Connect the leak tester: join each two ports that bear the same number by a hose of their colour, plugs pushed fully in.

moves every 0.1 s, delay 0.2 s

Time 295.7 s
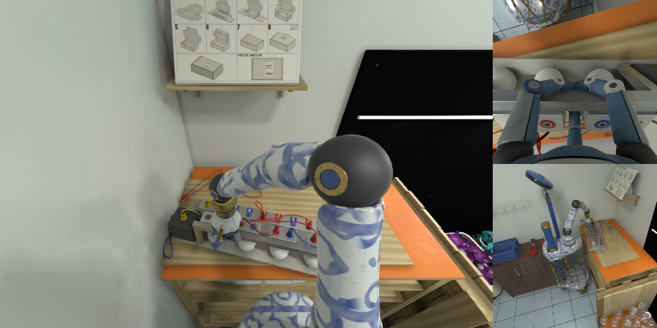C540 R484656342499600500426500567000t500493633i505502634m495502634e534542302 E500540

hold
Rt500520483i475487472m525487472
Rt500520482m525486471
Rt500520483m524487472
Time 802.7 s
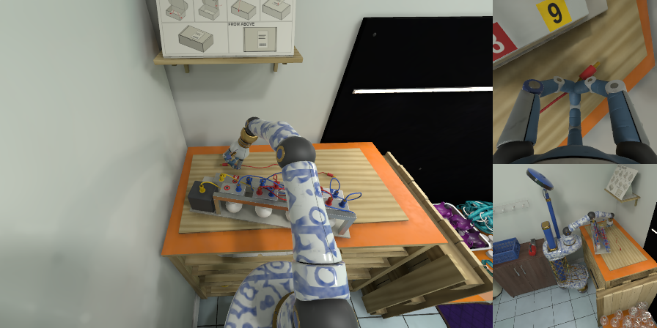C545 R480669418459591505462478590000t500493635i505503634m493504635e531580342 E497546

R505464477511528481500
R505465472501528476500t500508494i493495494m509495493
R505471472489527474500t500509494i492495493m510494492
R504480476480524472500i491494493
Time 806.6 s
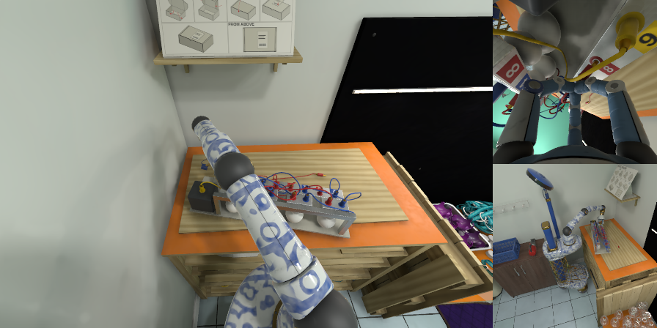C545 R491655386551582473530512594000t500493635i505504634m493505635e493584331 E497546

R493499505507499508500t500510493i490494492m511493491
R494500505507498508500i490493491m512492490
R494501504506498507500
R496501503504499504500
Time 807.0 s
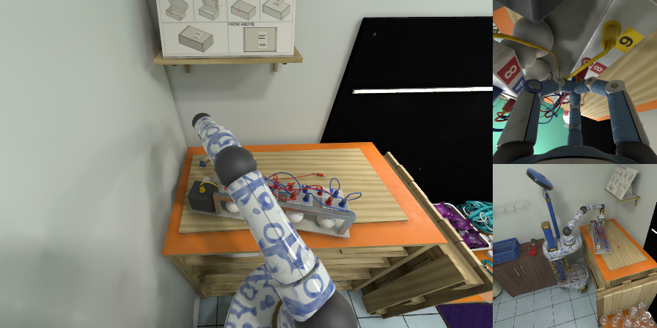C545 R488654388543589482528506596000t500493635i505504634m493505634e495577328 E497546

hold
hold
hold
hold
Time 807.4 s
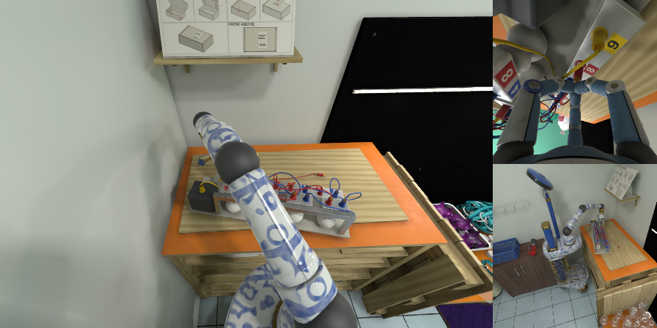C545 R487654390539591487526503596000t500493635i505504633m493505634e496574327 E497546

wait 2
R500504500
R500508500
R501512499
R501513498t500510493
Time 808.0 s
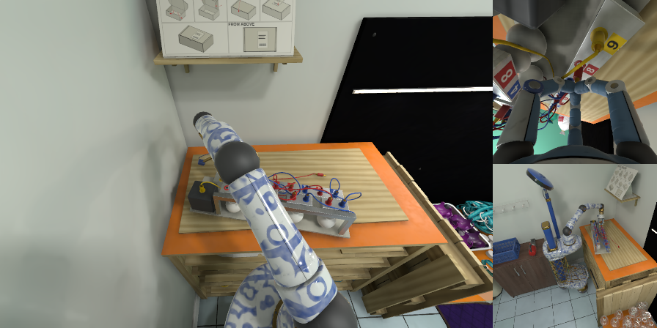C545 R487654390538591487526503596000t500493634i504503633m493505634e495575327 E497546

R501514498
R501515499
R501513499
R501512499
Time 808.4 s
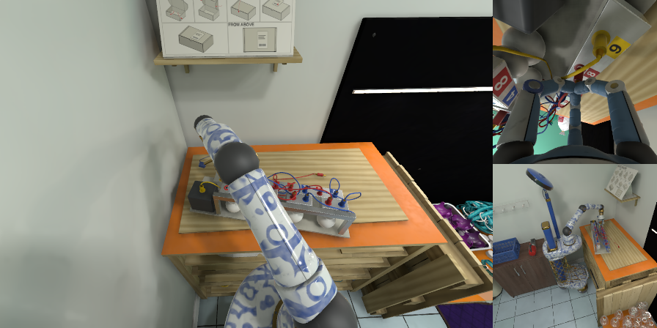C545 R487658389539591487526503596000t500493634i504503633m493505634e495575328 E497546

R501514500
R501515500
hold
R501516500
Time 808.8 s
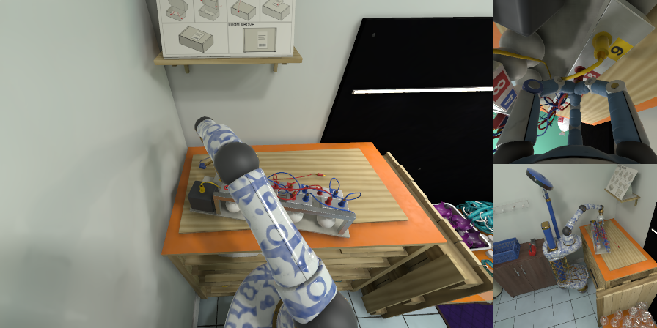C545 R487658389538592488526502597000t500493633i504504632m493505633e495575328 E497546

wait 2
R500506501499500500500
R501509501i491493494m512492493
R501507500t500503496i497497496m506496495
R501503500t500491499i509504500m494503499
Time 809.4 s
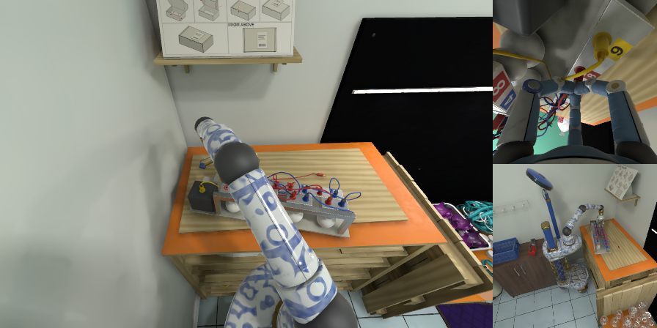C545 R487658389538592488526502596000t500493633i504504632m493505633e495574327 E497546

R500502501t500482500i517509501m486508500
R500501500t500481501i519510502m484509501
R500499500t500489500i515508502m488507501
R500497500t500497500i506503501m495503501
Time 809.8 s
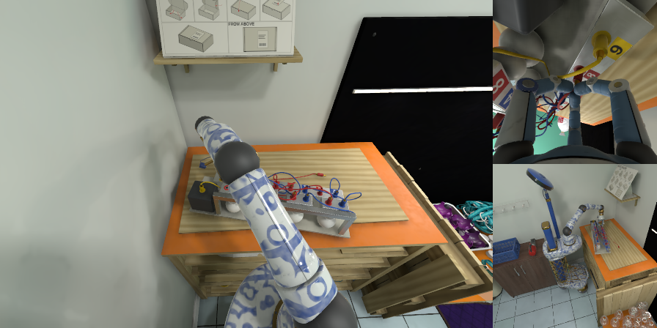C545 R487658389538592487526503596020t500481633i514508632m485509632e496574327 E497546

R499492501i501501500m499501500
R498485502
R497477504
R497472505
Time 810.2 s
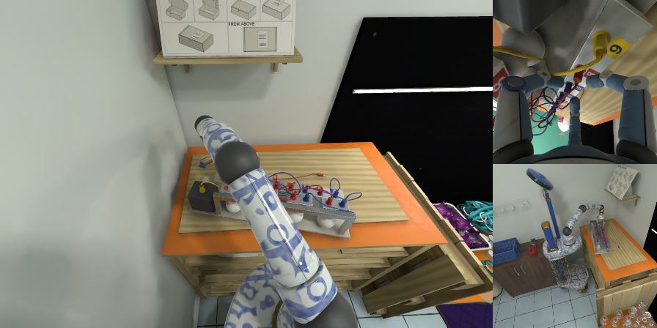C545 R487654389538592487526503597036t500474633i523513632m477513633e496574327 E497546

R497471505
R498472505
R498478504
R499486503
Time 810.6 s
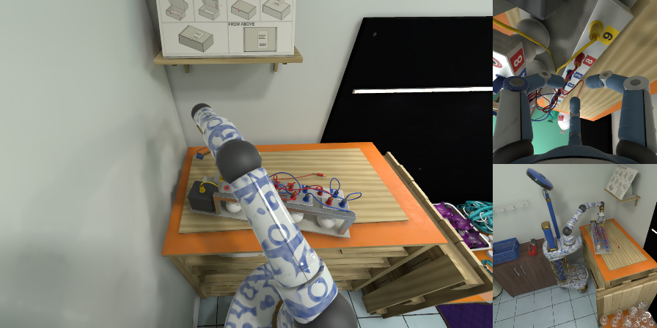C545 R486644391538592487526503597036t500474633i523513632m477513632e497573327 E497546

R500493501
hold
hold
hold
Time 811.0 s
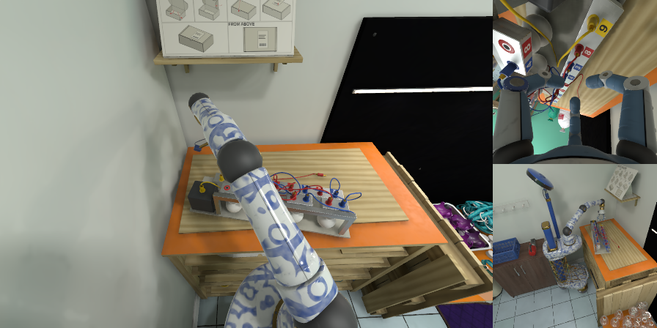C545 R485638392538592487526503597036t500474633i523513632m477513632e497574328 E497546

R507500506502496505500t500505500i496498500m504497500
R517499514505491511500
R530498523509485517500t500505500i496498500m504497500
R540499530512480521500t500503500i496497500m504498500
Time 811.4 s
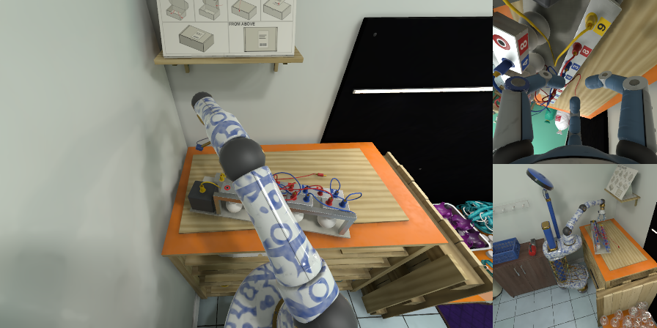C545 R488638395531595492520501598030t500478633i520512632m480511633e501568326 E497546

R547501530513480517500t500503500i496497500m504498500
R551505528511483510500t500500499i498499499m502499499
R551510524506488502500t500503498i495497497m505497497
R552514521503491496500t500500499i499500500m501500500
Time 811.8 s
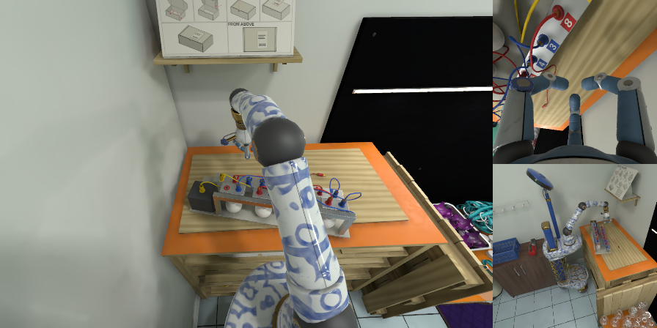C545 R506640409507599513493487599021t500481633i516509632m484509632e519556324 E497546

R553516519501493492500t500502499i497498499m503498499
R553516517499494490500t500500501i501501502m499501502
R552516516498492489500
R552517514497490489500
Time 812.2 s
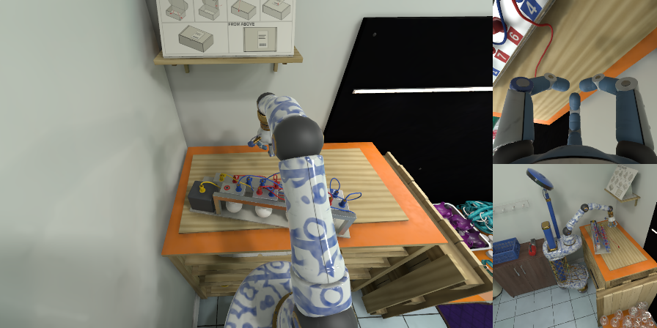C545 R529646418514598516480487597016t500483631i514508631m486508631e526561330 E497546

R550518508494483489500
R548519502490476488500
R545519495487470488500
R541519490484467489500
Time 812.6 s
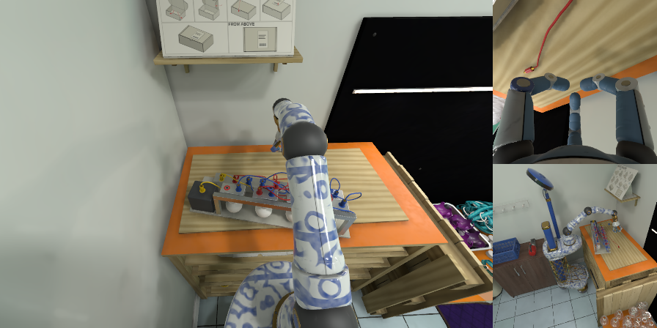C545 R552654422527596512455502589019t500482632i515509633m485509633e533569337 E497546

R538519488482465491500
R535518487481465492500
R536519486480464493500
R534518487481466494500
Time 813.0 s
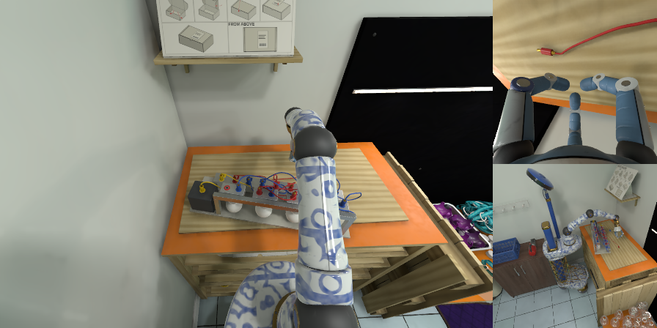C545 R569662417536593504419529551019t500482632i515509633m485509633e540573339 E497546

R526522490484474495500
R517524493489483497500
R508520497494491499500
R503512499
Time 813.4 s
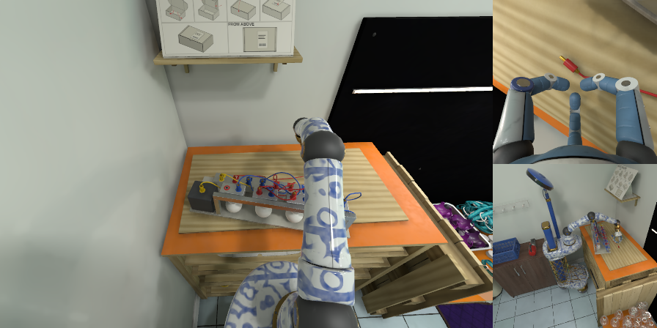C545 R581672412542591497410542507019t500482632i515509633m485509633e546579341 E497546

hold
hold
hold
R500500500
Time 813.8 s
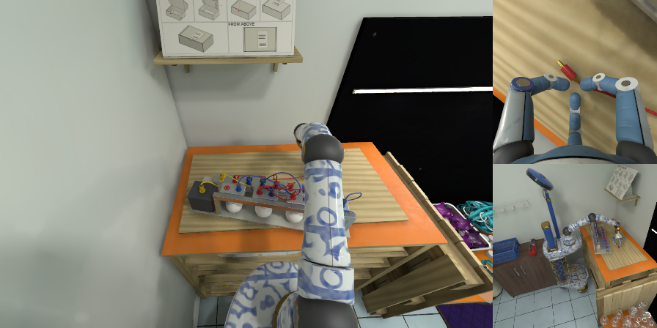C545 R582675412542591497409542504019t500482632i515509633m485509633e546580342 E497546

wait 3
R500501500
R499503500
R498504500501499500500
R498505500
R499505500
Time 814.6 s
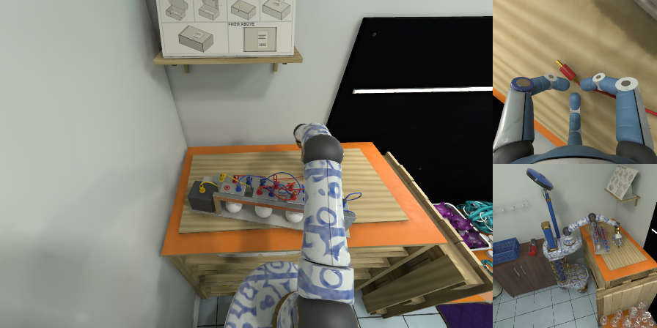C545 R582676412542591498409542504019t500482632i515509633m485509633e546581342 E497546

R500505500
R500504500
R500504500
R500504500
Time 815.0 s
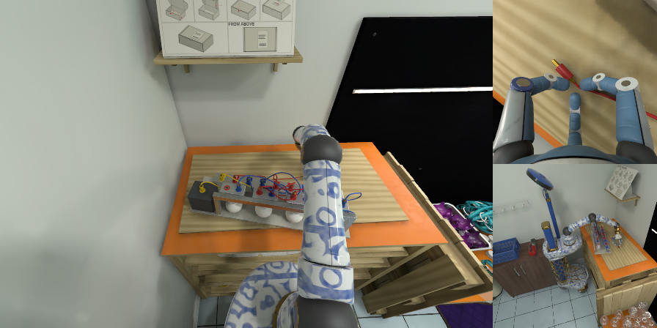C545 R581678412542591498409542504019t500482632i515509633m485509633e546582343 E497546

R500503500
R500504499
R500499500t500499501
R501499500t500499502
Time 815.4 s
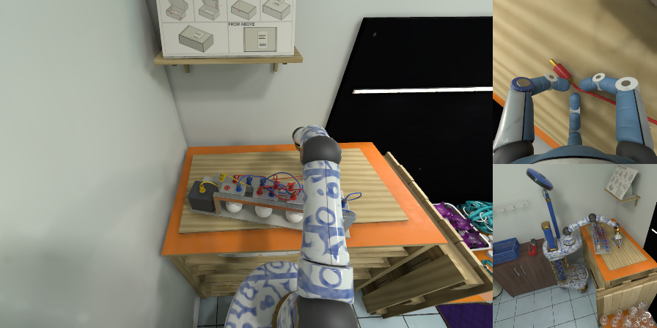C545 R581679413542591498410542504018t500483631i515508632m485508633e546582343 E497546

Rt500499501
hold
hold
hold
